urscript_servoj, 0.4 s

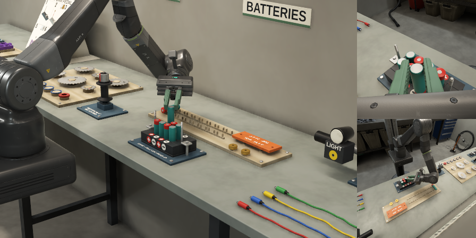R joints -9 63 74 -34 104 -23, 510 -103 126, -66 -65 -36, -70 72 -1, 20. Torso joints 503. Camera -532 -1463 693, 58 74 -34, 79 -62 1
servoj([-0.1618, 1.1021, 1.2943, -0.5907, 1.8225, -0.4033])
rq_move(209)
set_torso([0.503])

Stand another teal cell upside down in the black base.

servoj([-0.1545, 1.1011, 1.3418, -0.6057, 1.8021, -0.3932])
rq_move(235)
